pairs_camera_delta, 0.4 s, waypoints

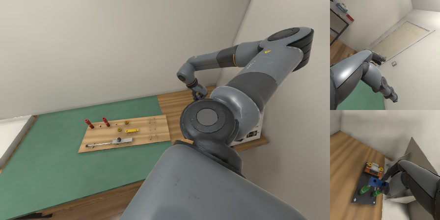R 212 -67 711, 2 67 74, 100 3 -5, 3, tips 17 32 124, 24 58 125, 6 45 63, -14 43 56. L -516 140 48, -26 -70 66, 96 -26 9, 96, tips 17 13 122, 29 -106 123, 6 -107 125, -18 -107 121. Base. Head -57 48. Camera 1477, 0 -67 -74

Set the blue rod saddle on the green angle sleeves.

R: position x=+1 y=+5 z=+4 rotation rx=+0.0 ry=-0.6 rz=-0.9 grip=-3 thumb thumb_x=+4 thumb_y=+13 thumb_z=-4 index index_x=-1 index_y=-14 index_z=-5 middle middle_x=+0 middle_y=+0 middle_z=+0 ring ring_x=+0 ring_y=+0 ring_z=+0 | L: position x=+0 y=+0 z=+0 | base forward=+0 left=+0 turn_left=+0.0 | head pan=+0.1 tilt=+0.0
